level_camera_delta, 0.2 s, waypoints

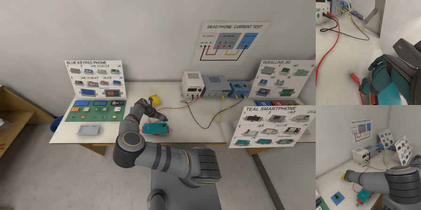R 27 693 363, 11 97 22, 89 0 -45, 15, tips 14 20 91, 14 59 92, 5 37 62. Base. Camera 736, 0 82 57, 100 0 0

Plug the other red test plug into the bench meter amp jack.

R499504501500500500499t500500500i499499500m500500500 B500500500
